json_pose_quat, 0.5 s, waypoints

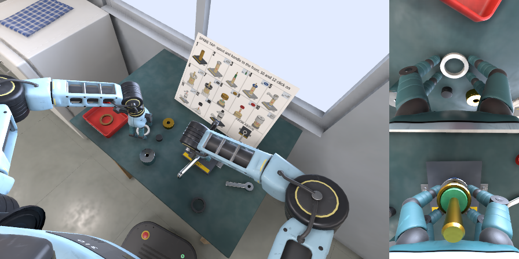R 499 -24 57, 30 -6 -95, -21 -98 0, 40, tips 18 -28 130, 19 29 130, -19 14 129, -19 -14 129. L 488 241 15, 0 0 -100, 98 22 0, 49, tips 19 33 131, 19 -33 131, -19 -32 131, -19 33 131. Base. Camera 193 -96 757, 46 17 -87, 43 -90 5
{"right": {"position": [0.499, -0.024, 0.057], "rotation": [0.015, 0.982, -0.105, 0.153], "gripper": 0.040, "thumb": [0.018, -0.028, 0.130], "index": [0.019, 0.029, 0.130], "middle": [-0.019, 0.014, 0.129], "ring": [-0.019, -0.014, 0.129]}, "left": {"position": [0.488, 0.241, 0.015], "rotation": [0.000, 0.624, 0.781, 0.000], "gripper": 0.049, "thumb": [0.019, 0.033, 0.131], "index": [0.019, -0.033, 0.131], "middle": [-0.019, -0.032, 0.131], "ring": [-0.019, 0.033, 0.131]}, "base": [0.000, 0.000, 0.000]}

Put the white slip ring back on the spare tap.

{"right": {"position": [0.499, -0.025, 0.061], "rotation": [0.015, 0.982, -0.106, 0.153], "gripper": 0.053, "thumb": [0.019, -0.036, 0.130], "index": [0.019, 0.037, 0.130], "middle": [-0.019, 0.027, 0.130], "ring": [-0.019, -0.026, 0.130]}, "left": {"position": [0.487, 0.242, 0.013], "gripper": 0.025, "thumb": [0.019, 0.025, 0.131], "index": [0.019, -0.024, 0.131], "middle": [-0.019, -0.026, 0.131], "ring": [-0.019, 0.024, 0.131]}}
